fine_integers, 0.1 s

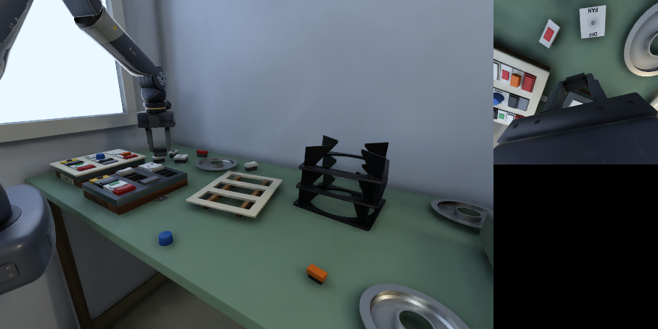R 492 257 882, 0 0 -100, 85 -52 0, 44. Base. Camera 198 -523 1085, 63 71 -32, 75 -66 1
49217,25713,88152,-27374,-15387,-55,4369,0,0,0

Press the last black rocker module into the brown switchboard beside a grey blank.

46111,21439,90368,-25501,-18328,-19,3170,-1,-13,2
